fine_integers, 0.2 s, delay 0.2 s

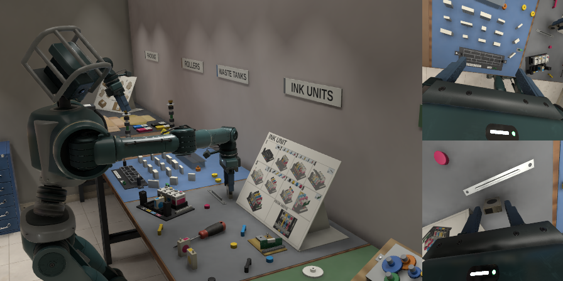R 603 -58 51, 0 1 -100, 18 98 1, 52. L 316 387 319, 33 -16 -93, -2 -99 16, 110. Base. Camera -112 -1585 703, 38 89 -27, 92 -40 -4
60276,-5770,5086,-2839,-31255,-93,5165,31610,38697,31865,29393,29,4945,11000,0,0,0

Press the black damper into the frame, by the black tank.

60283,-5808,4079,-2841,-31267,-92,5165,31630,38714,31881,29393,28,4946,11000,9,3,0
